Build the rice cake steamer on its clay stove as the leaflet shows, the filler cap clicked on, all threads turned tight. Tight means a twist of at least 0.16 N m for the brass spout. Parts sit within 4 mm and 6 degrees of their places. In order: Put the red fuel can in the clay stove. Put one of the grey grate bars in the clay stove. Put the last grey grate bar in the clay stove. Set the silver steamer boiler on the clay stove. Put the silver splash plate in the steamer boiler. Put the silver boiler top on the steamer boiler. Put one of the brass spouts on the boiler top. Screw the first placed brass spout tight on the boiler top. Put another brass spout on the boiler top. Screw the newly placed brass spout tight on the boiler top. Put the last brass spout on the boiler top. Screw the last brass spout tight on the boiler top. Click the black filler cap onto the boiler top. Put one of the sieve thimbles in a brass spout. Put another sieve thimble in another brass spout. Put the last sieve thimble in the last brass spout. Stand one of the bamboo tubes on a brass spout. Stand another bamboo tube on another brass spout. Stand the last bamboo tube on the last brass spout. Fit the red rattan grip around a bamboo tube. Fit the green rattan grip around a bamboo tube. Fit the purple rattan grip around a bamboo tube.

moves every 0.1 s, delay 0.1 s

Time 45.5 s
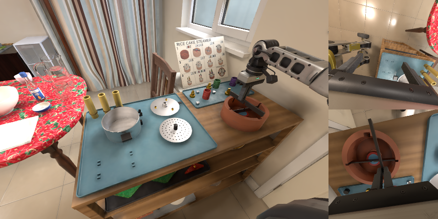C541 R595591378499600500405499470006e601540306 L417554276500600500468500595110e379501215 E478540

R514516512500507499500
R505512504500502499500
hold
hold
hold
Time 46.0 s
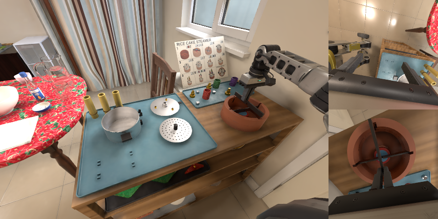C541 R599596380500600500403500476006e598541308 L417554276500600500468500595110e379501215 E478540

hold
hold
R499499501
hold
R499499500
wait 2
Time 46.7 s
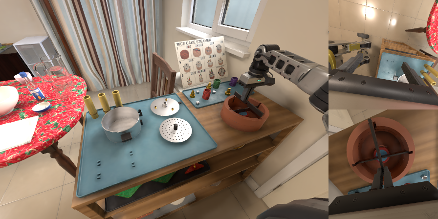C541 R598595381500600500403500476006e598541308 L417554276500600500468500595110e379501215 E478540

hold
R501501499
R501503499
R501504500
R500505500
R500505500
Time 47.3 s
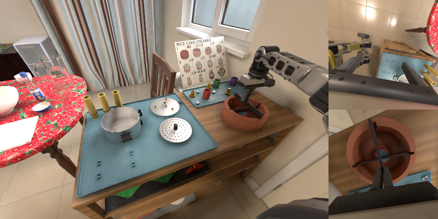C541 R599597381500600500403500476006e598542308 L417554276500600500468500595110e379501215 E478540

R500505500
R500505499
R500505499
R500505500
R500505500
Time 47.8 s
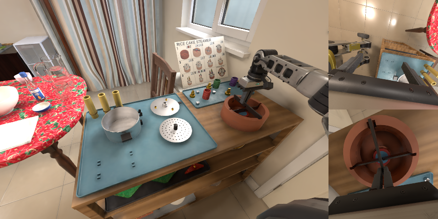C541 R599600380500600500403500476006e598543308 L417554276500600500468500595110e379501215 E478540

R500505500
R500505500
R500505500
R500505500
R500505500
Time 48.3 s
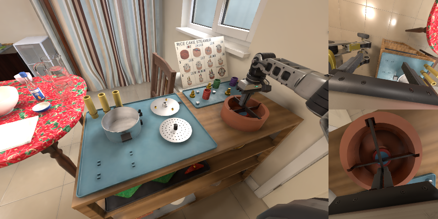C541 R599603380500600500403500476006e597544308 L417554276500600500468500595110e379501215 E478540

R500505500
R500505500
R500505500
R500505499
R500505499
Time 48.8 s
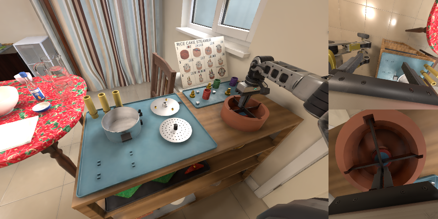C541 R599606381500600500403500476006e597545309 L417554276500600500468500595110e379501215 E478540

R500504500
hold
R500500500
hold
hold
